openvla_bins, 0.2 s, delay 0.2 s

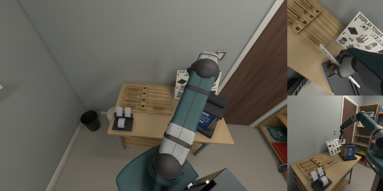R 346 -24 859, -13 98 13, 12 -12 99, 0, tips 19 56 113, 23 67 96, 4 69 101. Base. Head -30 48. Camera 940, 0 -67 -74

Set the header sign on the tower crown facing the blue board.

166 138 121 131 140 139 0 128 128 128 128 128 128 128 128 128 128 128 128 128 128
